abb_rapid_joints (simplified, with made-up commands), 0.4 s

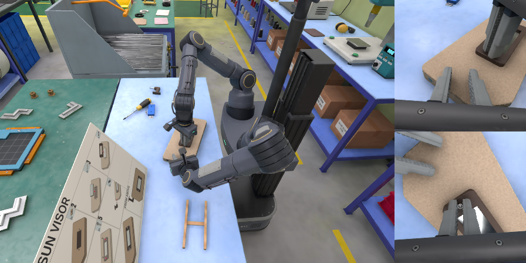R joints -18 59 41 91 -52 70 -141, 387 110 45, 0 0 -100, 65 -76 0, 7. L joints 56 39 31 114 39 46 43, 420 183 36, 25 -87 -42, -96 -28 0, 24. Torso joints 453. Camera 415 802 787, -9 -71 -70, -100 9 4
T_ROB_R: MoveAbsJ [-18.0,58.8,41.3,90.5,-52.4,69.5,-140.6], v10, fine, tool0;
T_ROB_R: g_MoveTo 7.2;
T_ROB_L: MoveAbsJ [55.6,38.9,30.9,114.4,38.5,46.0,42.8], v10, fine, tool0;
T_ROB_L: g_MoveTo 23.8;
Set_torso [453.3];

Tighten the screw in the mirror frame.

T_ROB_R: MoveAbsJ [-21.8,56.1,34.6,90.8,-47.0,65.5,-108.9], v80, fine, tool0;
T_ROB_R: g_MoveTo 0.3;
T_ROB_L: MoveAbsJ [55.3,38.9,30.6,114.4,38.2,45.6,43.2], v10, fine, tool0;
